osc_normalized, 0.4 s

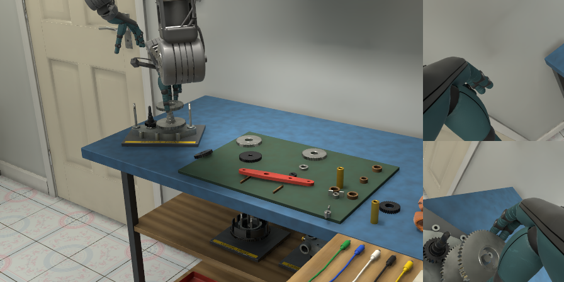R 211 87 917, 2 0 -100, 69 72 1, 76, tips 14 0 125, 24 91 125, 6 91 125, -11 43 56. L 299 491 1012, 1 0 -100, -99 -17 -1, 96, tips 15 12 123, 21 -106 124, 4 -106 125, -13 -107 122. Base. Camera -648 -1366 1473, 53 76 -38, 81 -59 -5

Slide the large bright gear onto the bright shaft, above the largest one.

[0.001, 0.007, -0.198, 0.000, 0.000, 0.000, -0.27, 0.000, 0.000, 0.000, 0.000, 0.000, 0.000, 0.000, 0.000, 0.000, 0.000, 0.000, 0.000, 0.000, 0.000, 0.000, 0.000, 0.000, 0.000, -1.00, 0.000, 0.000, 0.000, 0.000, 0.000, 0.000, 0.000, 0.000, 0.000, 0.000, 0.000, 0.000, 0.000, 0.000, 0.000]
